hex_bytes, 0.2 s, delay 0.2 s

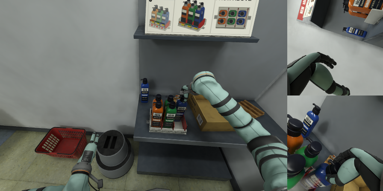R 225 423 447, -1 100 -1, 2 1 100, 25, tips 13 20 104, 18 58 105, 3 58 105. L -228 520 240, -29 66 69, -22 66 -72, 65, tips 12 0 104, 18 -78 105, 3 -78 105. Base. Head -11 38. Camera 1437, 1 67 75, 100 -1 0

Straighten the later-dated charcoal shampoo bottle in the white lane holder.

8037FA7E780380182BE04800800800800800800800800800800800800800800800311800800800800800800800800800800800800800800
